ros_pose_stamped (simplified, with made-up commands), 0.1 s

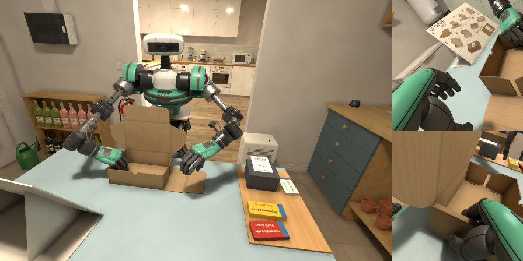R 526 -99 828, -40 5 -92, -5 100 8, 3, tips 20 41 122, 21 59 126, 4 58 123, -13 57 121, -27 56 109. L 615 239 911, 17 -34 -92, -59 71 -38, 58, tips 15 -11 125, 21 -83 126, 4 -83 125, -13 -84 122, -27 -86 109. Base. Camera 1177 303 1341, -90 -8 -43, -11 99 4
right_pose: {position: {x: 0.5262, y: -0.0989, z: 0.8282}, orientation: {x: 0.034, y: -0.978, z: -0.034, w: 0.202}}
right_gripper: {position: 0.0026}
right_thumb: {thumb_x: 0.0197, thumb_y: 0.0412, thumb_z: 0.1218}
right_index: {index_x: 0.0214, index_y: 0.0592, index_z: 0.1257}
right_middle: {middle_x: 0.0043, middle_y: 0.0585, middle_z: 0.1235}
right_ring: {ring_x: -0.0128, ring_y: 0.0573, ring_z: 0.1206}
right_little: {little_x: -0.0274, little_y: 0.0561, little_z: 0.1089}
left_pose: {position: {x: 0.6148, y: 0.2388, z: 0.9110}, orientation: {x: -0.326, y: 0.925, z: -0.195, w: 0.024}}
left_gripper: {position: 0.0575}
left_thumb: {thumb_x: 0.0154, thumb_y: -0.0108, thumb_z: 0.1246}
left_index: {index_x: 0.0211, index_y: -0.0835, index_z: 0.1256}
left_middle: {middle_x: 0.0038, middle_y: -0.0832, middle_z: 0.1254}
left_ring: {ring_x: -0.0125, ring_y: -0.0838, ring_z: 0.1216}
left_little: {little_x: -0.0274, little_y: -0.0860, little_z: 0.1092}
base: {forward: 0.0000, left: 0.0000, turn_left: 0.000}

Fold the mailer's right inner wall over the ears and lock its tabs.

right_pose: {position: {x: 0.5252, y: -0.1000, z: 0.8146}, orientation: {x: 0.029, y: -0.977, z: -0.029, w: 0.211}}
right_gripper: {position: 0.0000}
right_thumb: {thumb_x: 0.0196, thumb_y: 0.0695, thumb_z: 0.1067}
right_index: {index_x: 0.0200, index_y: 0.0376, index_z: 0.1162}
right_middle: {middle_x: 0.0048, middle_y: 0.0530, middle_z: 0.1210}
right_ring: {ring_x: -0.0125, ring_y: 0.0546, ring_z: 0.1197}
right_little: {little_x: -0.0267, little_y: 0.0554, little_z: 0.1087}
left_pose: {position: {x: 0.6156, y: 0.2736, z: 0.8925}, orientation: {x: -0.277, y: 0.927, z: -0.248, w: 0.056}}
left_gripper: {position: 0.0579}
left_thumb: {thumb_x: 0.0152, thumb_y: -0.0109, thumb_z: 0.1246}
left_index: {index_x: 0.0213, index_y: -0.0834, index_z: 0.1253}
left_middle: {middle_x: 0.0041, middle_y: -0.0829, middle_z: 0.1256}
left_ring: {ring_x: -0.0125, ring_y: -0.0840, ring_z: 0.1217}
left_little: {little_x: -0.0280, little_y: -0.0853, little_z: 0.1091}
base: {forward: 0.0000, left: -0.0001, turn_left: 0.000}
